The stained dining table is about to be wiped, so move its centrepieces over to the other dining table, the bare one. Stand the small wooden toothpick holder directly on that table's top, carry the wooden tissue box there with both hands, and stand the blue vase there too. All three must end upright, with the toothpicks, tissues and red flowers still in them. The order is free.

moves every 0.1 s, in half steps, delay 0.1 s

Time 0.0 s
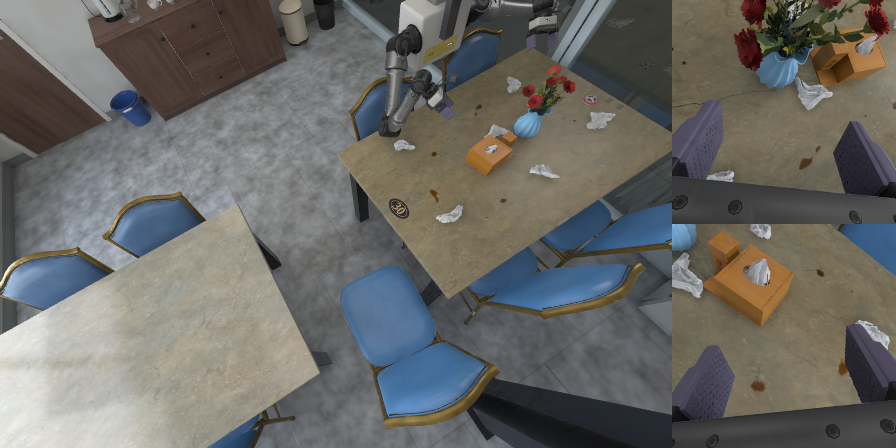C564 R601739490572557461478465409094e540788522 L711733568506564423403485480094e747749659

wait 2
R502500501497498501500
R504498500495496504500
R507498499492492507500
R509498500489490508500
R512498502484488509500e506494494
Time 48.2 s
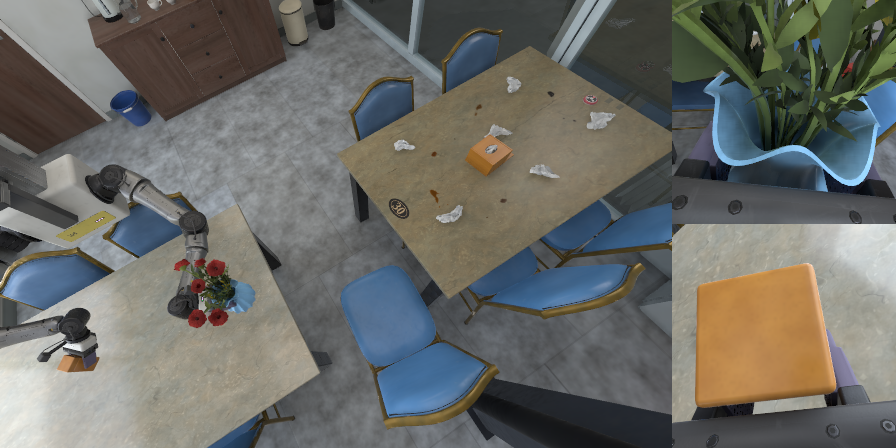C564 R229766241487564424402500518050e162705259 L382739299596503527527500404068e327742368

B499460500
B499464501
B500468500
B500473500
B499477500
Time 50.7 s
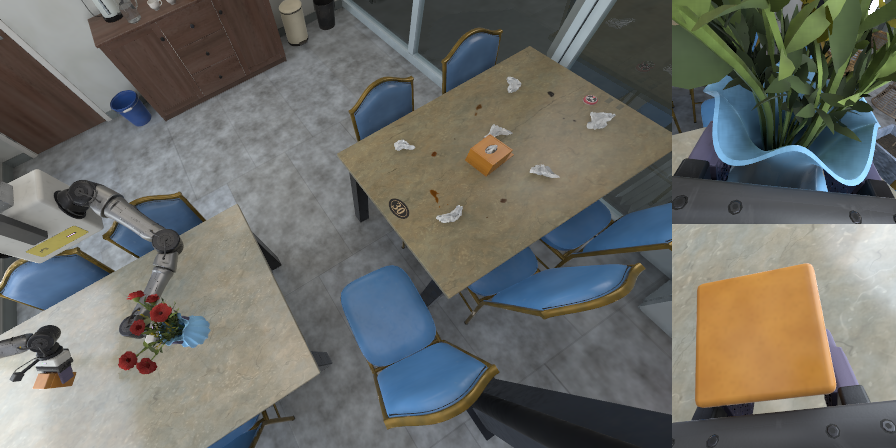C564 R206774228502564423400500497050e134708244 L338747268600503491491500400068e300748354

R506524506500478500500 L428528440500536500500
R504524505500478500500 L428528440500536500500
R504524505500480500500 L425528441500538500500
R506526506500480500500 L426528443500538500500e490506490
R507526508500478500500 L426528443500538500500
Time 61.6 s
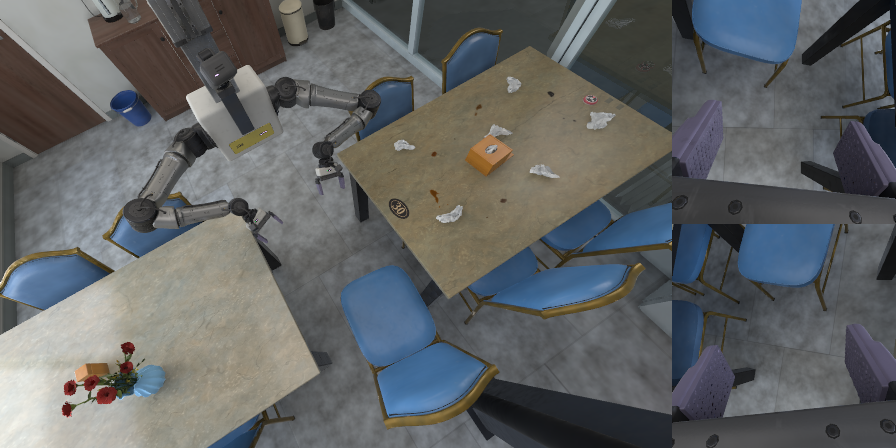C564 R406770372562571467436523427094e305703363 L469769418513571430411478461094e513741513

B500508500
hold
B500503500
B500507500
B500513500
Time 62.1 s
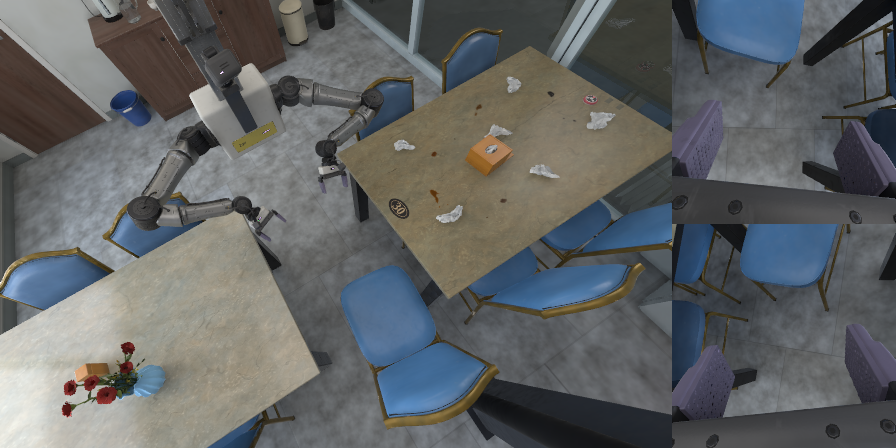C564 R408770373562571467436523427094e309703365 L471770420513570430411477461094e516741515

B500519500
B501524500
B501528500
B500533500
B500538500
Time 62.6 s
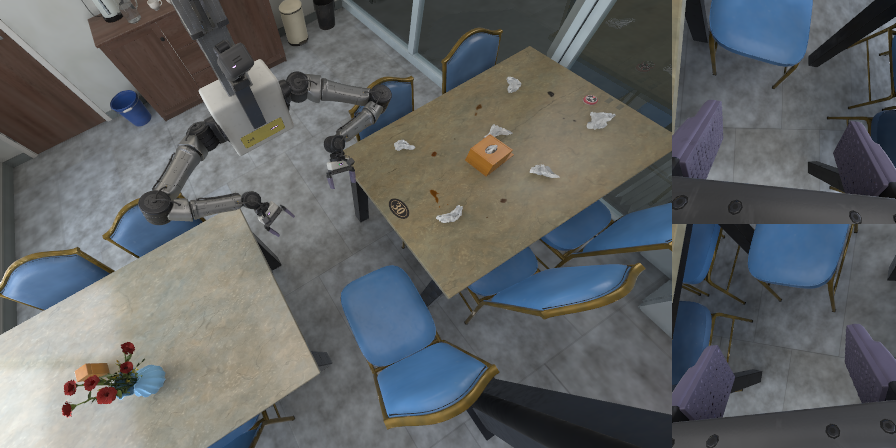C564 R419769379562571467436523427094e318703370 L482769425513570430411477461094e525741521

B500542500
B500546500
B501551499
B501555499
B500558500
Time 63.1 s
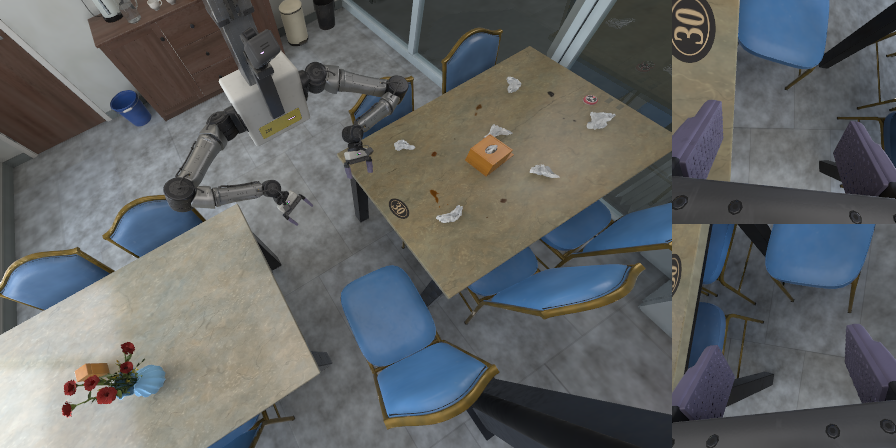C564 R440770392562571467435523427094e338703383 L502770438513570430411477461094e546741532

B500561500
B501564500
B501567500
B500569500
B500571499
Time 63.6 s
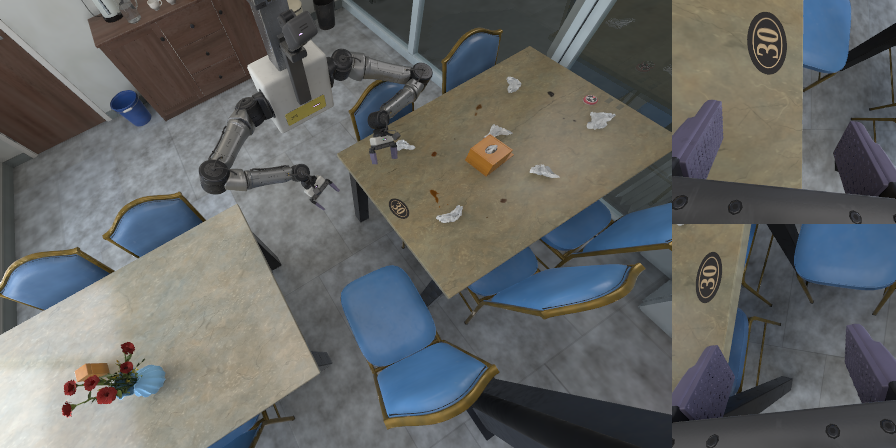C564 R469769409562571467435523427094e367703400 L532769455513570430411477461094e574741549

B501573499
B501574500
B500574500
B500575500
B500575499
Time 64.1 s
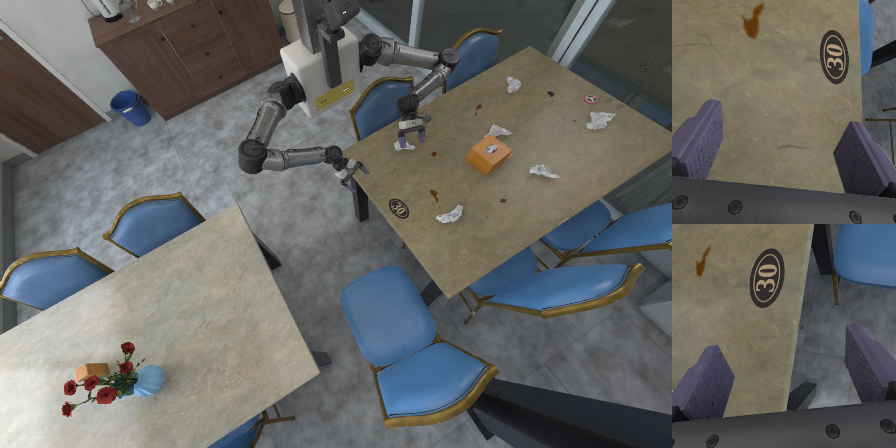C564 R503770429562571467435523427094e400703420 L566769476513570430411477461094e608741569

B501575499
B501574500
B500573500
B500572500
B500571500
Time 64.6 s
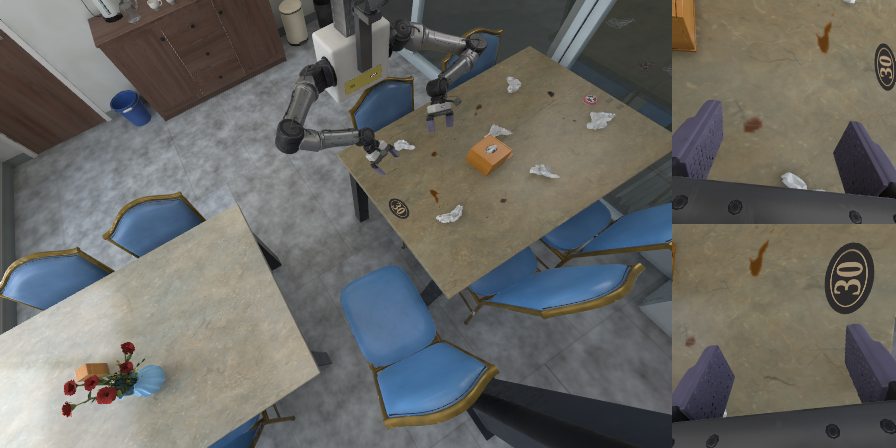C564 R538770450562571467435523427094e435703441 L601769496513570430411477461094e643741590

B500569500
B501566499
B501563499
B500560500
B499556500
